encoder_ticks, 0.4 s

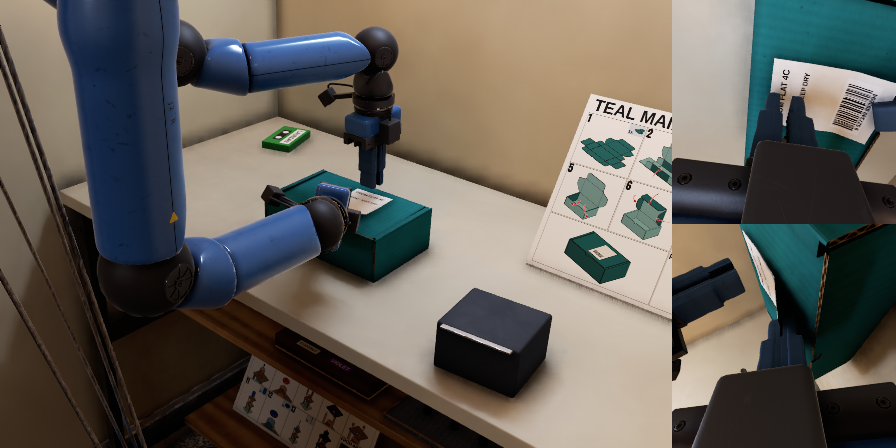R joints -14 -8 90 61 -27 30, 530 -14 95, 73 59 -34, -35 -10 -93, 0. L joints -21 40 53 -1 -91 -62, 627 5 116, 3 1 -100, -99 -11 -3, 9. Torso joints 753. Base. Camera -283 -876 680, 61 65 -46, 73 -68 2
1890,1955,3073,2747,1743,2394,0,1805,2503,2646,2037,1012,1339,9,753,0,0,2048

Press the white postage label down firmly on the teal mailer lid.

1890,1956,3073,2747,1743,2394,0,1806,2511,2609,2041,1039,1348,10,753,0,0,2048
